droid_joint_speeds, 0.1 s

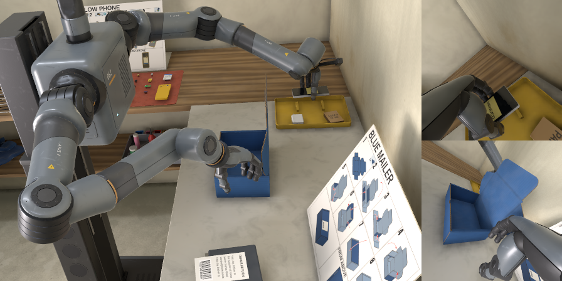R joints 8 82 -28 143 57 -44 18, 436 -157 918, 6 7 -100, 68 73 9, 55, tips 16 11 123, 27 82 125, 6 83 124, -16 83 121. L joints 67 51 -80 67 57 -91 125, 677 389 873, 1 -1 -100, 0 -100 1, 53, tips 16 -11 124, 27 -81 125, 6 -81 125, -16 -80 121. Torso joints 642. Base. Camera 526 -1117 1686, -13 82 -55, 99 9 -10

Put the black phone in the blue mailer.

[0.00, 0.00, 0.00, 0.00, 0.00, 0.00, 0.00, 0.42, 0.000, 0.000, 0.000, 0.000, 0.000, 0.000, 0.000, 0.000, 0.000, 0.000, 0.000, 0.000, 0.00, 0.00, 0.00, 0.00, 0.00, 0.00, 0.00, 0.60, 0.000, 0.000, 0.000, 0.000, 0.000, 0.000, 0.000, 0.000, 0.000, 0.000, 0.000, 0.000, 0.000, 0.000, 0.000, 0.00]
